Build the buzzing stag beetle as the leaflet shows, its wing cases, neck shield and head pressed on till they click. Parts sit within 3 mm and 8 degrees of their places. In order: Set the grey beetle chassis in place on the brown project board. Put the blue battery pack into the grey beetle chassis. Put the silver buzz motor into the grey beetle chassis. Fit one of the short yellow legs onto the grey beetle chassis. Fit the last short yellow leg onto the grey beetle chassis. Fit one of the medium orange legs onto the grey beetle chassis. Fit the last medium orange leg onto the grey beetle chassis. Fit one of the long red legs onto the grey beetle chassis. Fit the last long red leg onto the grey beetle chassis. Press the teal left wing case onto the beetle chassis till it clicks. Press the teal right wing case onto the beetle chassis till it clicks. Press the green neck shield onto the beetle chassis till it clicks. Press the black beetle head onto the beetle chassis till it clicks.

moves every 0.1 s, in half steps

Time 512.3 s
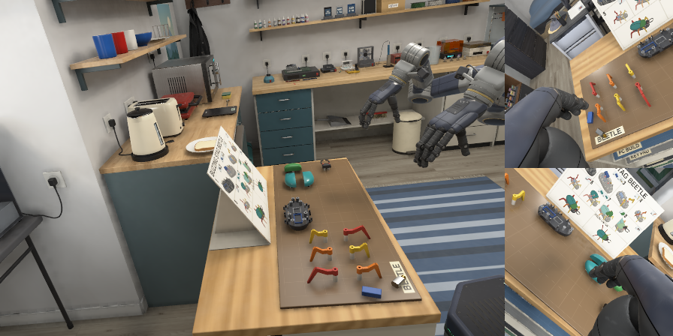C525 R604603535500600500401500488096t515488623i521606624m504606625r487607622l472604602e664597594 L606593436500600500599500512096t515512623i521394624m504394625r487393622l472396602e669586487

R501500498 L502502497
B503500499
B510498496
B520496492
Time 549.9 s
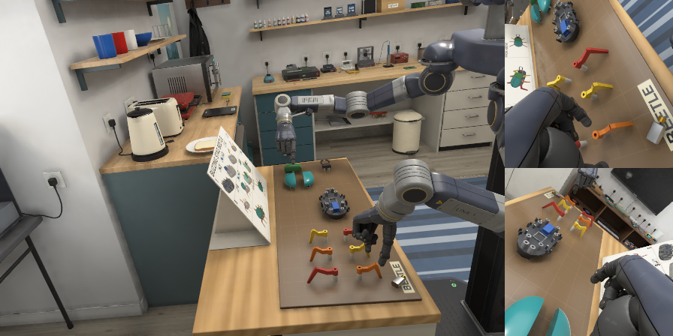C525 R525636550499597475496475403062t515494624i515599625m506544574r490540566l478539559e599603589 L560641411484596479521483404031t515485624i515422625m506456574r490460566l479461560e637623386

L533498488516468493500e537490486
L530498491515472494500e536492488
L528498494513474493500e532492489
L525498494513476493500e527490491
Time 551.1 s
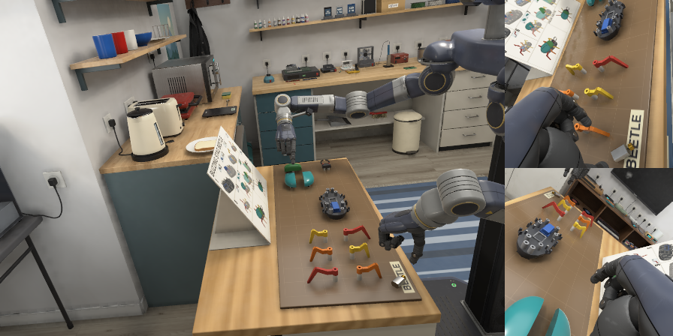C525 R525636550499597475496475403062t515494624i515599625m506544574r490540566l478539559e598603589 L573639409500600500560500420031t515485624i515422625m506456574r490460566l479461560e655621383

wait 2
L502502501
hold
L502506501t500496500i500504500
L503522502t500495500i500505500
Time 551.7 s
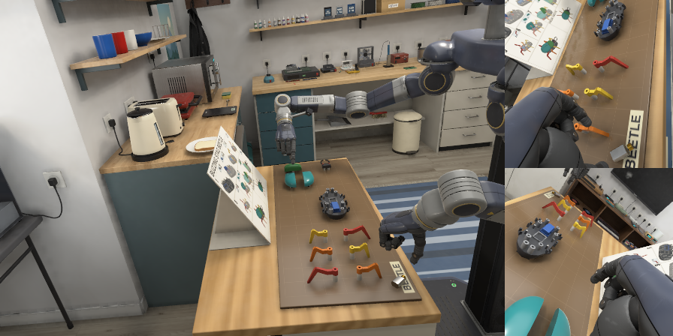C525 R525636550499597475496475403062t515494624i515599625m506544574r490540566l478539559e598603589 L573639409500600500560500420030t515485624i515423625m506456574r490460566l479461560e655622384

L504540501t500495500i500505500
L503552500t500495500i500505500
L503556500t500496500i500505500
L503546500t500496500
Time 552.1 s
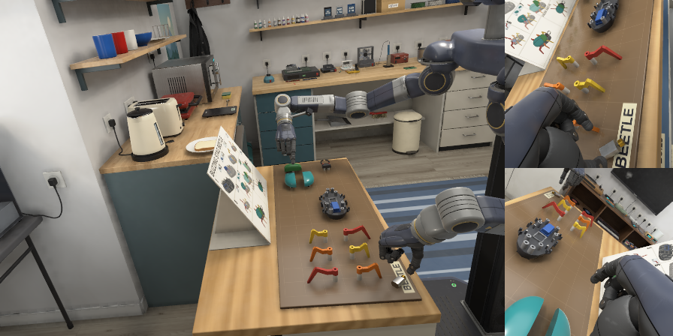C525 R525636550499597475496475403062t515494624i515599625m506544574r490540566l478539559e598603589 L573649409500600501560500420021t515478625i515429625m506456574r490460566l479461560e658627388

L502530501t500496499i500504499r500500499
L502514501t500498500i500501500r500501500
Lt500495499i500505499r500500499
Lt501490498i501511498m500500497r500500497l500500498
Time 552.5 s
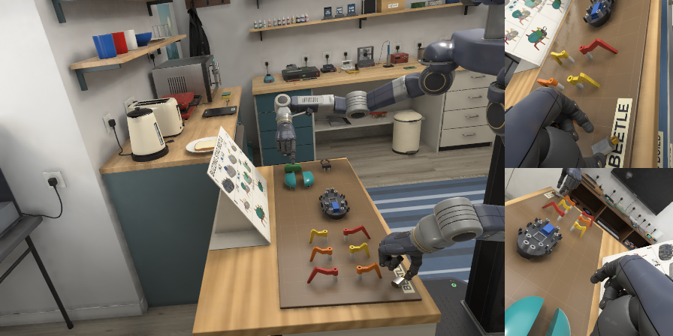C525 R525636550499597475496475403062t515494624i515599625m506544574r490540566l478539559e598603589 L573653409500600501560500420015t515474624i516432625m506456574r490460566l479461559e658628390

Lt500501500i500499500m500500501r499500500l500501500
Li499495501m500500501r500500501l500500501
hold
hold
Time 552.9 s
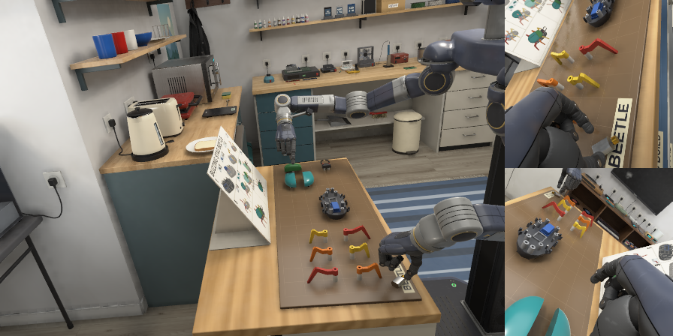C525 R525636550499597475496475403062t515494624i515599625m506544574r490540566l478539559e598603589 L573653409500600500560500420016t515475624i515432625m506456574r490460566l479461560e658628390

L501500498
hold
hold
hold
L503518500
